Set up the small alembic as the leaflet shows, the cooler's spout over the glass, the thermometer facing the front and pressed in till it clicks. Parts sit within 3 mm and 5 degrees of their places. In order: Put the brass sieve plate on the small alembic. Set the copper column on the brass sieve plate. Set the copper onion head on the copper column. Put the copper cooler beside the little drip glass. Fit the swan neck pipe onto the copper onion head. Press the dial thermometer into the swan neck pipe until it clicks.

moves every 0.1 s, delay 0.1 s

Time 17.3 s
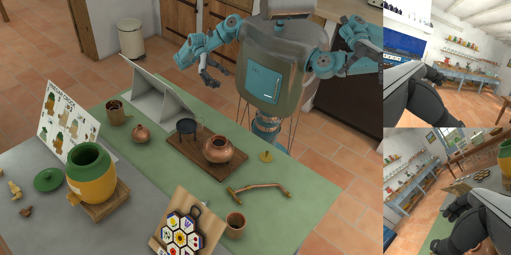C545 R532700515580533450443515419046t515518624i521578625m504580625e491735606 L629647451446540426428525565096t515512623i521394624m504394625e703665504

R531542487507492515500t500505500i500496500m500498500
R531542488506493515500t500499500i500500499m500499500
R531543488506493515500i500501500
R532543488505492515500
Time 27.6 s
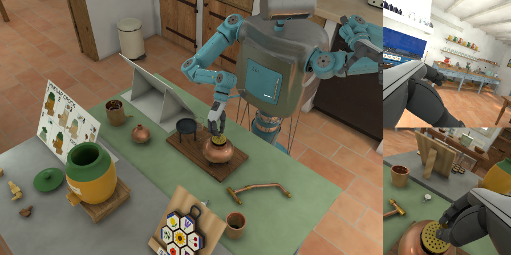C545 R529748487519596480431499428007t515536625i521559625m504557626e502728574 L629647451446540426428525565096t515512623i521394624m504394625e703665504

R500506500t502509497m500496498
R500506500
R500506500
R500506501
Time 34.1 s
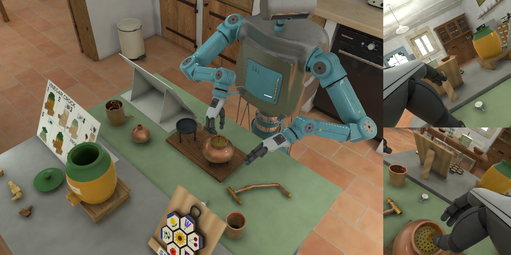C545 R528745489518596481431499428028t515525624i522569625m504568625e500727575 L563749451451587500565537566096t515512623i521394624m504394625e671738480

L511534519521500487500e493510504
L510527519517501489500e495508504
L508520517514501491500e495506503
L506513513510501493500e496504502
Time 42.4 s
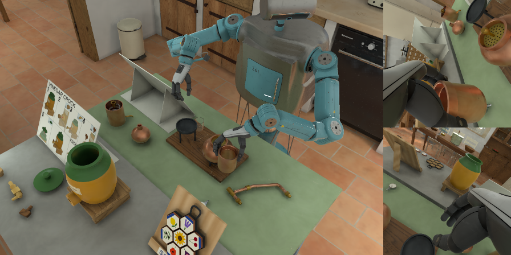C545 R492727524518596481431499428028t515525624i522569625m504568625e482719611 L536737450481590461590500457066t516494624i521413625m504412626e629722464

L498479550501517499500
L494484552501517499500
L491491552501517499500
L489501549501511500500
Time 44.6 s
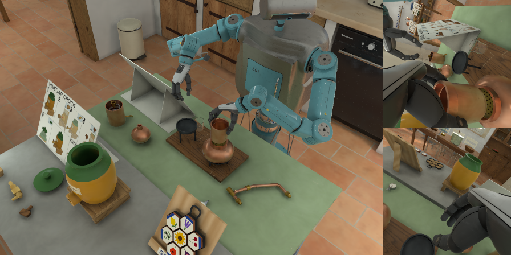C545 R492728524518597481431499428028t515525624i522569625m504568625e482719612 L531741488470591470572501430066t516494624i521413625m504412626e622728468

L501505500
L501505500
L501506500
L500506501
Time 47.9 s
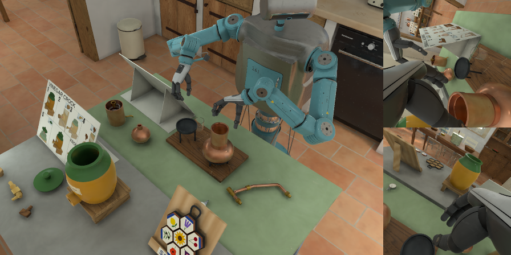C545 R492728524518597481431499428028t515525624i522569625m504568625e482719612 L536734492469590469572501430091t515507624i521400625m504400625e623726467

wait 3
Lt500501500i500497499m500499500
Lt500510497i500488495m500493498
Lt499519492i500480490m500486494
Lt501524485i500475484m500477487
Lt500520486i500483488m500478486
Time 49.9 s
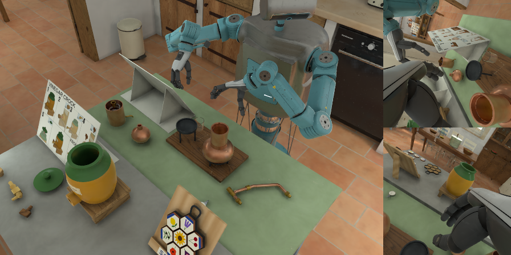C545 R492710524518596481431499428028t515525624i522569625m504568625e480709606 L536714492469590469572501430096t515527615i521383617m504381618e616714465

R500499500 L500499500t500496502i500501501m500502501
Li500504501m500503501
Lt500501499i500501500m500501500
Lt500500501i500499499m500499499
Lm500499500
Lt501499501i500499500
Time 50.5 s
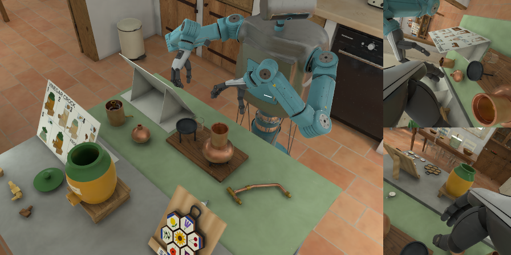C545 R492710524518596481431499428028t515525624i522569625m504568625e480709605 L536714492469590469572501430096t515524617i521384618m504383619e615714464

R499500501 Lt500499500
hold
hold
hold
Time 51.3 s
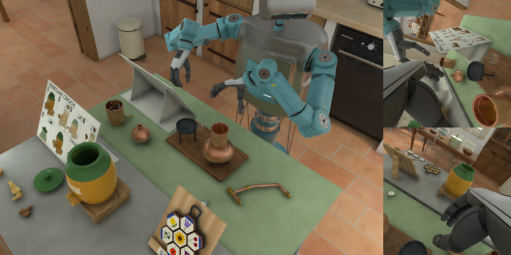C545 R491710526518597481431499428028t515525624i522569625m504568625e479709607 L534714493469590469572501430096t515523617i521383618m504383619e614714465

B508460500
B510451501
B512445501
R499501500 B513441501
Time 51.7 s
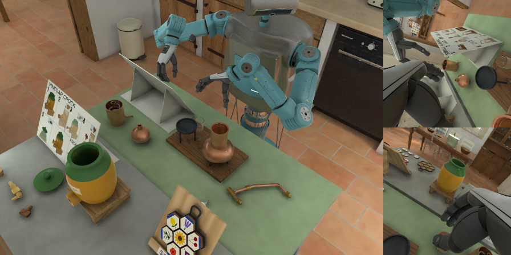C545 R474710536518597481431499428028t515525624i522569625m504568625e465709615 L518714504469590469572501430096t515523617i521383618m504383619e600714474

B513438501
B513437501
B513439501
B513443501
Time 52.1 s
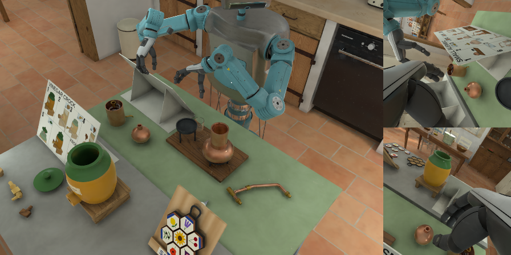C545 R450710551519596481431499428028t515525624i522569625m504568625e441709630 L494714519469590469572501431096t515523617i521383618m504383619e577714489

B511448500
B509455500
B507464500
B506475501
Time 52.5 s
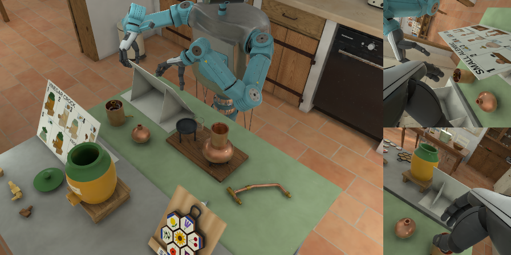C545 R430710564519596481431499428028t515525624i522569625m504568625e418709645 L474714532469590469572500431096t515523617i521383618m504383619e554714504

B503486501
hold
hold
hold
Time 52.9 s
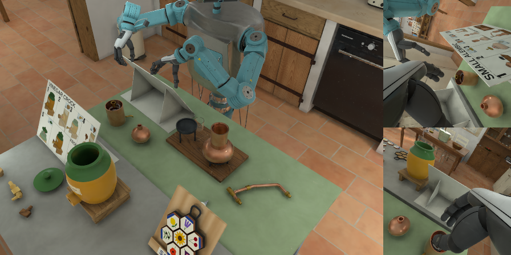C545 R427710565519596481431499427028t515525624i522569625m504568625e415709646 L471714533469590469572501431096t515523617i521383618m504383619e551714506

hold
hold
hold
hold
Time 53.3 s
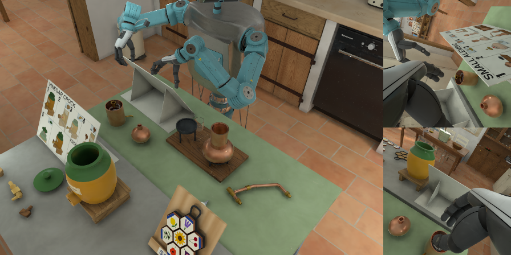C545 R427710565519596481431499428028t515525624i522569625m504568625e415709646 L471714533469590469572501431096t515523617i521383618m504383619e551714506

hold
R493500506 L493506494500501499500
R486500513 L484514487501502499500
R478500521 L476524482502503498500
R474500525 L471531479502504498500
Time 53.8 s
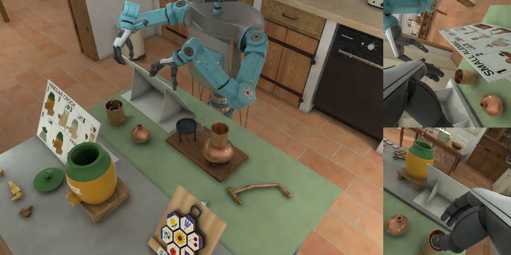C545 R423710569519597481431499428028t515525624i522569625m504568625e414709652 L467718530470591471571501429096t515523617i521383618m504383619e549716507

R472500527 L470537480502504497500
R473500526 L472542483502503497500
R478500521 L475546488502502497500
R484500515 L478549492502500497500
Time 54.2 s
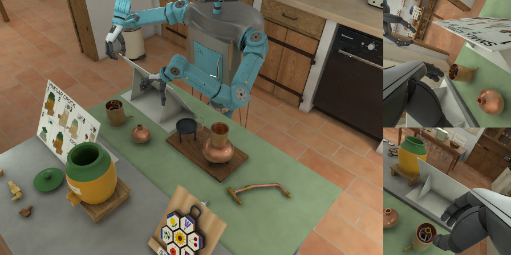C545 R412710580519596481431499428028t515525624i522569625m504568625e414709664 L455734522473593475567500426096t515523617i521383618m504383619e544721511

R492500507 L481550497503499497500
L483551501503498497500
R500500500 L483548507503497497500
L482542512504497497500
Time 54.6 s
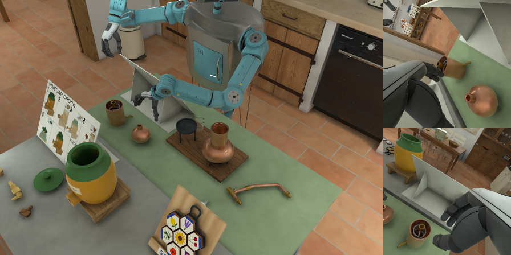C545 R409710582519596481431499427028t515525624i522569625m504568625e414709666 L448753521477595479568500426096t515523617i521383618m504383619e540726516

L484529514503497497500
L487516512502497498500
L493506507501498499500
L498502503
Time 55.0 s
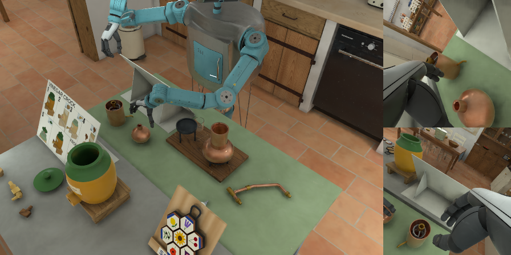C545 R409710582519597481431499428028t515525624i522569625m504568625e414709666 L441766527483597483571500430096t515523617i521383618m504383619e534730522

L500500500
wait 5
R501500499 L501500499
hold
hold
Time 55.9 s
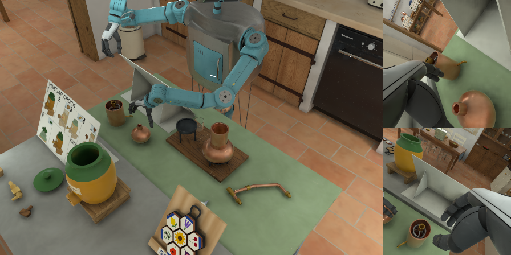C545 R409710582519596481431499427028t515525624i522569625m504568625e414709666 L441766527483597483571500430096t515523617i521383618m504383619e534730522

hold
L498510499t500498501i500504502m500503502
L497519498t500495502i500506503m500505503
L496524498i500505503m500505503
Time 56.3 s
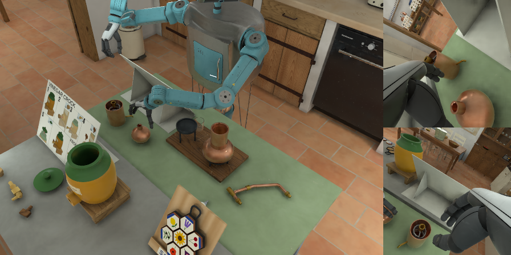C545 R409710582519596481431499427028t515525624i522569625m504568625e414709666 L441769526483597483571500430096t515522618i521386619m504385620e534730523

L496523498t500497502
L497522498500501500500
L498521497
L497519497t500501499i500501501m500501501
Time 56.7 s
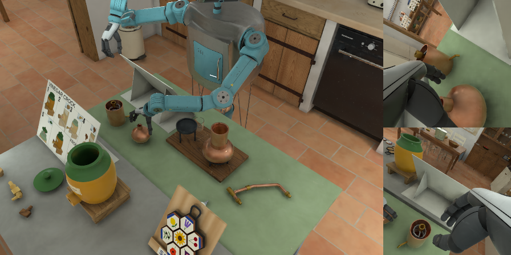C545 R409710582519597481431499427028t515525624i522569625m504568625e414709666 L439779525483597483571500429096t515518620i521389621m504389622e532733526

L497518498t500497501i500504502m500503501
L497518498t500499501i500501500m500501500
L498516498m500499500
L499510498i500498499
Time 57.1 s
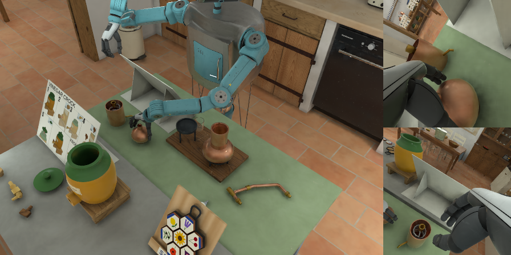C545 R409710582519597481431499427028t515525624i522569625m504568625e414709666 L438787524483597483571500429096t515517621i521391622m504390623e530734529

hold
hold
hold
Lt500494503i500505503m500507502
Lt500488504i500510504m500512502
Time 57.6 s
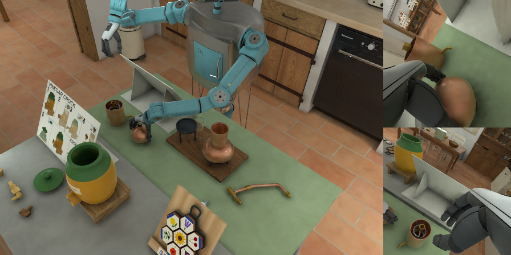C545 R409710582519596481431499427028t515525624i522569625m504568625e414709666 L438788524483597483571500429096t515517621i521390622m504389623e530735529

Lt500487503i500513503m500512502
Lt500491501i500510501m500506500
Lt500506498i500501500m500505500
Lt500503499i500503501m500501500
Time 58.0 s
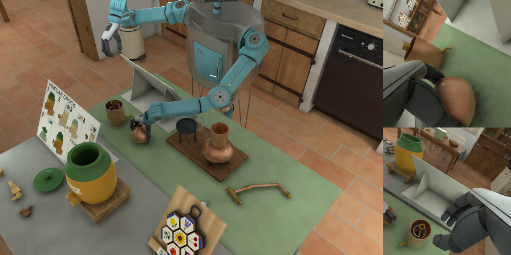C545 R409710582519596481431499427028t515525624i522569625m504568625e414709666 L438788524483597483571500429091t515507624i521401625m504401625e530735529

Lt500492502i500508502m500503501
Lt501482503i499514502m500506500
L500500500t501482503i499513502
Lt500478504i499518500m500511499
Lt500477504i499519500m500511500
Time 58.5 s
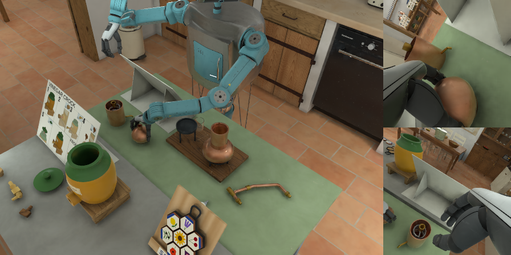C545 R409710582519596481431499427028t515525624i522569625m504568625e414709666 L438788524483597483571500429089t515508624i521403626m504403625e530735529

hold
Li500516501m500509500
L500499500
L500490498
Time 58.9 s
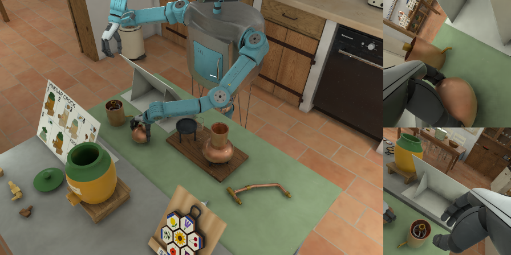C545 R409710582519596481431499427028t515525624i522569625m504568625e414709666 L438788524483597483571500429090t515510624i521405625m504405625e530734529

L501477496
L503462491500498500500
L507454486500497500500
L511451482500494500500e513484478
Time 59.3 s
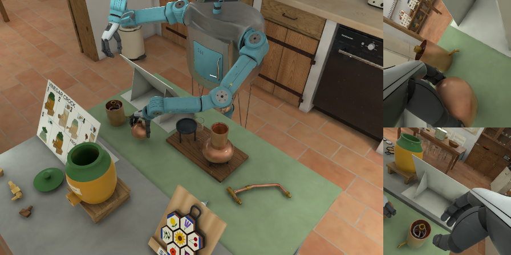C545 R409710582519596481431499427028t515525624i522569625m504568625e414709666 L439777521483597482572500431090t515510624i522405625m504405625e531732526

L515451480501491501500e517485477
L520453480501489501500
L524454481500488500500
L529457484500488500500
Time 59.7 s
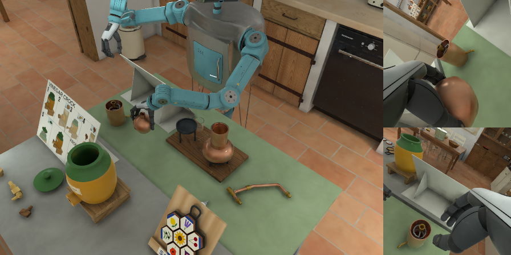C545 R409710582519596481431499427028t515525624i522569625m504568625e414709666 L448754512485597480582501443090t515510624i522405625m504405625e540725515

L532459486500489500500
L537463487501489500500
L539464488501489500500
L542468489501489500500
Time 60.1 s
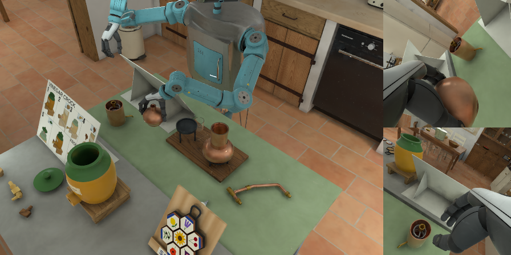C545 R409710582519596481431499427028t515525624i522569625m504568625e414709666 L463738507488597478590501457090t515510624i522405625m504405625e553722508

L544471489500490500500
L547475488500490499500
L548477488501490499500
L549480487501490499500t501476504i499517501m501509500
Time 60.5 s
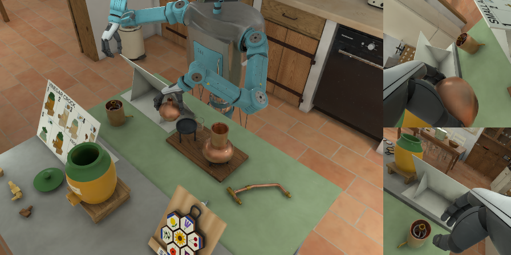C545 R409710582519596481431499427028t515525624i522569625m504568625e414709666 L482727502491597477596502471090t515510624i522405625m504405625e568718504

L550483486501490499500
L550486485500490499500
L551489484500490499500
L551492483501490499500
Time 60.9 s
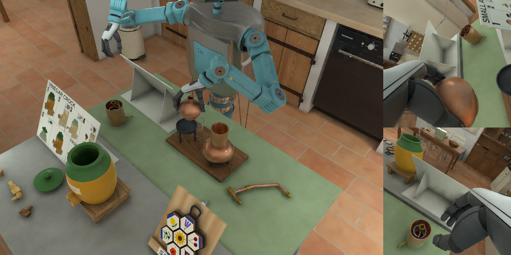C545 R409710582519596481431499427028t515525624i522569625m504568625e414709666 L504721496495597476599501486090t515510624i521405625m504405625e587715503

L551495483501491499500e555485511
L549500484500491499500
L546504485500491499500
L533510489500494499500
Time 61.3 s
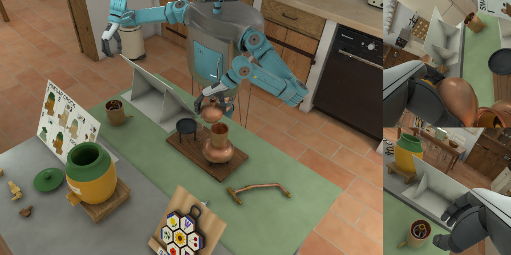C545 R409710582519596481431499427028t515525624i522569625m504568625e414709666 L522720490499597476600501498090t515510624i521405625m504405625e604710508

L520512493
L509509497
Lt500477504
hold
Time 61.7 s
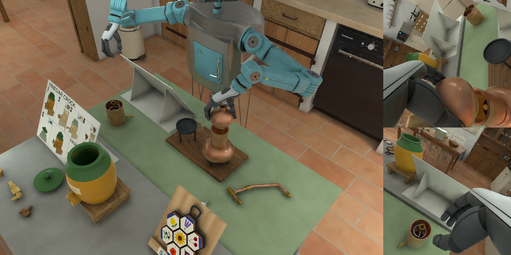C545 R409710582519596481431499427028t515525624i522569625m504568625e414709666 L530724487500597476600500501090t515510624i521405625m504405625e618702514

hold
L500501500
L500503500500500499500
L499505500
L499505501499500499500
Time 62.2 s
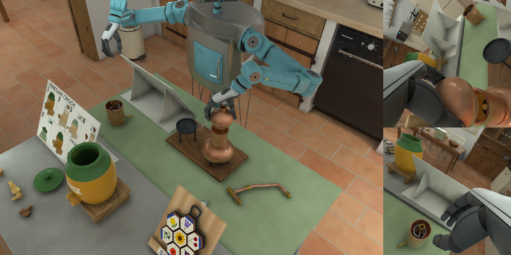C545 R409710582519596481431499427028t515525624i522569625m504568625e414709666 L530725487501597476600499501090t515510624i521405625m504405625e618703514

L499505501
L500505501
L500506500500500499500
L500506500
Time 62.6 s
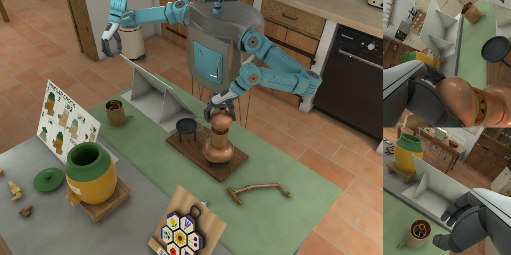C545 R409710582519596481431499427028t515525624i522569625m504568625e414709666 L529728487502597475600499501090t515510624i521405625m504405625e618703514

L499505500
L499505501499500499500
L500505501
L500505500
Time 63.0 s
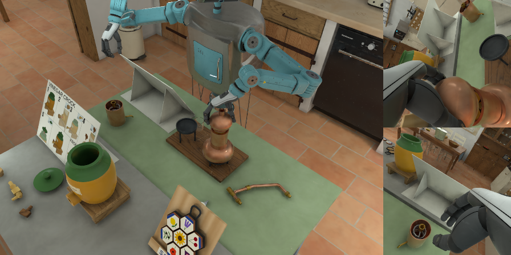C545 R409710582519596481431499427028t515525624i522569625m504568625e414709666 L529730487503597474600497501090t515510624i521405625m504405625e618704514

L500505500
L500505500
L500505500
L500505500
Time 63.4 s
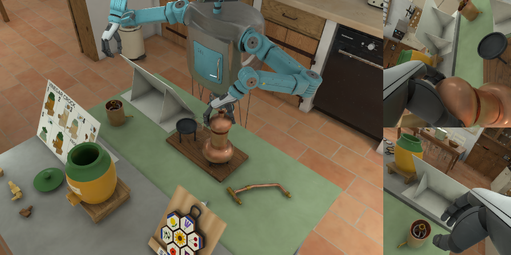C545 R409710582519596481431499427028t515525624i522569625m504568625e414709666 L529733487503597474600497501090t515510624i521405625m504405625e618703514

L500505500
L500504501
hold
hold
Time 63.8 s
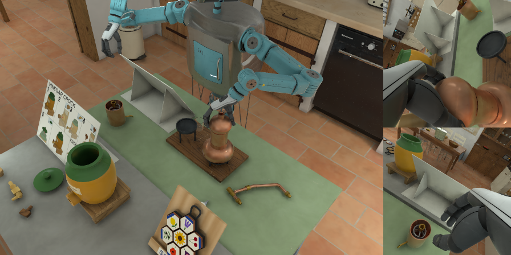C545 R409710582519596481431499427028t515525624i522569625m504568625e414709666 L529734487503597474600497501090t515510624i521405625m504405625e619703515

L500500500500500500500
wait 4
L500499500
Lt500478504
hold
hold
L500500500t500487503i499510501m500505500
Lt500498501i500502500m500501500
Lt500501500i500499500m500499500
Lt500501500i500499500m500498500
Lt500501500i500498500m500498500
Lt500502499i500498500m500497500
Lt500505497i500490498m500490499
Lt500505497i500489497m500489498
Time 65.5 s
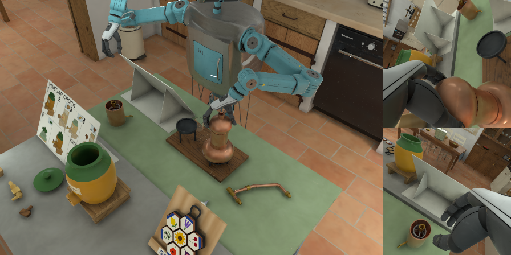C545 R409710582519596481431499427028t515525624i522569625m504568625e414709666 L529734487503596474600497501096t515515622i522399625m504399625e619703515

Lt500502499
Lt501498501m500496499
hold
Lt500498501
hold
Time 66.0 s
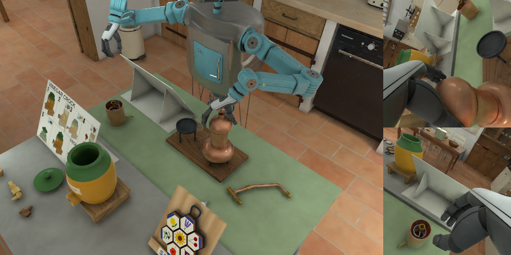C545 R409710582519596481431499427028t515525624i522569625m504568625e414709666 L529734487503596474600497501096t515516621i522391622m504390624e619703515

hold
L500497501
L500489503
L500481506
